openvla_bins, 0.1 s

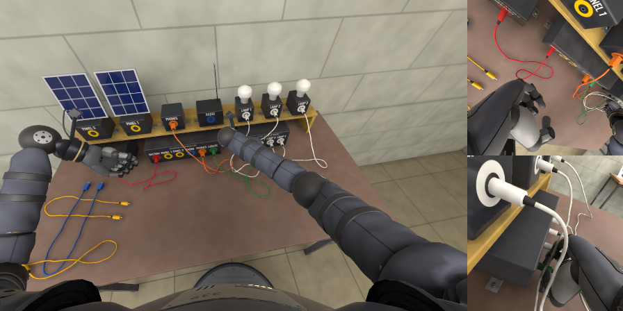R 76 -27 812, -3 31 95, 99 -10 7, 1, tips 15 36 105, 19 57 109, 6 46 63, -10 44 55, -22 42 51. L -304 19 575, 97 16 19, 24 -38 -89, 7, tips 17 -31 106, 18 -63 108, 6 -44 74, -10 -41 66, -21 -39 59. Base. Head 0 53. Camera 656, 0 -61 -79

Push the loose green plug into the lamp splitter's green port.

127 126 129 128 128 128 0 128 130 127 128 126 127 128 128 128 128 128 128 128 128 128 128 128 128 128 128 128 18 128 128 128 128 128 128 128 128 128 128 128 128 128 128 128 128 128 128 128 128
